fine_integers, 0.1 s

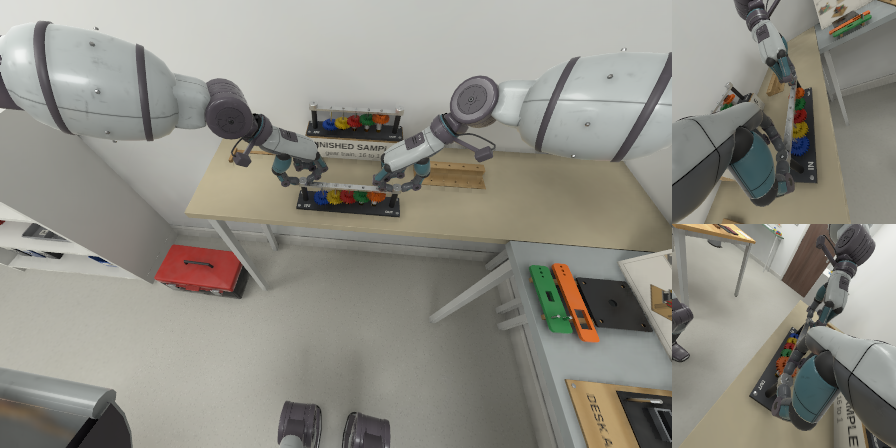R 651 -80 75, -1 -1 -100, -15 99 0, 8, tips 26 38 132, 27 77 135, 9 55 79. L 638 165 78, 1 1 -100, -48 88 0, 7, tips 24 -39 132, 27 -77 135, 9 -56 79. Base. Camera 205 10 575, 53 8 -84, 15 -99 0
65117,-7952,7533,2368,-31268,73,770,2600,3784,13223,2655,7702,13494,871,5485,7902,63847,16464,7804,-7796,30281,31,733,2404,-3878,13237,2695,-7721,13544,885,-5581,7908,0,0,0

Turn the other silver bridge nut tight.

65407,-7989,7712,-1187,-31331,63,0,2500,4983,12823,2955,6302,12894,871,5585,7802,63849,16458,7704,-4453,30948,5,0,2553,-4990,12789,2864,-6386,12862,887,-5598,7912,16,-18,-1
